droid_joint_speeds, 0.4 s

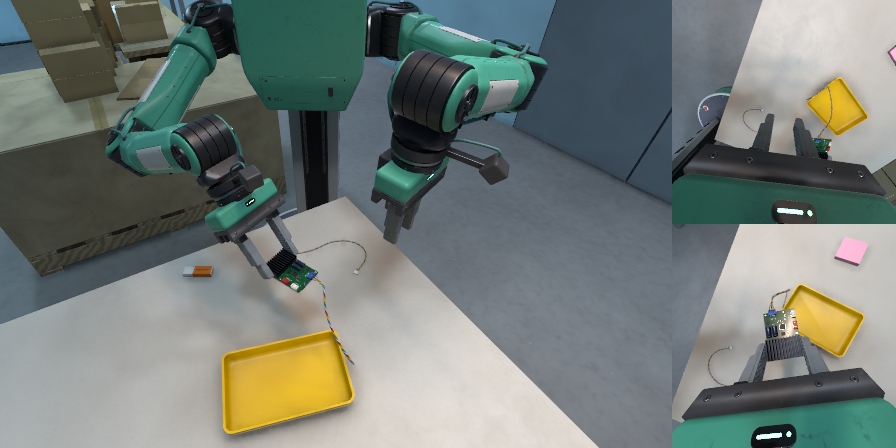R joints 67 15 -52 80 -117 81 -5, 729 18 174, 30 48 -83, 84 -54 -1, 50. L joints 92 28 -74 65 -91 105 91, 726 205 250, -5 -6 -100, 79 -61 0, 29. Torso joints 587. Camera 1131 130 617, -74 -3 -67, -4 100 0

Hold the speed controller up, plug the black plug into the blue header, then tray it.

[0.16, -0.25, 0.02, -0.98, 0.17, -0.30, -0.75, 0.64, 0.00, 0.00, 0.00, 0.00, 0.00, 0.00, 0.00, 0.73, -0.002]
